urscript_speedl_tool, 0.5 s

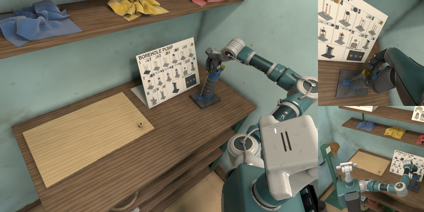R 349 650 905, 0 100 0, -15 0 99, 18, tips 13 31 124, 24 65 125, 6 63 124, -10 40 63, -21 39 57. Base. Camera 886, 8 72 69, 99 -12 0

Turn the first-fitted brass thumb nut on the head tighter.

speedl(in_tool([0.004, 0.000, 0.001, 0.00, 0.00, 0.83]), a=5)
rq_move(250)
set_thumb([0.005, -0.002, 0.002])
set_index([0.000, -0.001, 0.001])
set_middle([0.001, 0.000, 0.000])
set_ring([0.000, 0.001, -0.008])
set_little([-0.001, 0.003, -0.008])
set_base([0.000, 0.000, 0.000])
